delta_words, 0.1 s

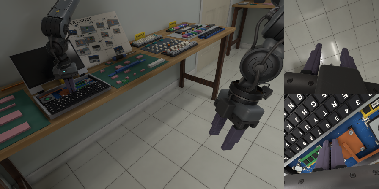R -373 421 725, 0 100 0, -96 0 -28, 7. L 179 369 325, -25 97 -7, -26 0 97, 43. Base. Camera 446, -5 55 83, 100 8 0

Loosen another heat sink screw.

R away 1 ccw 25 open 10 L right 1
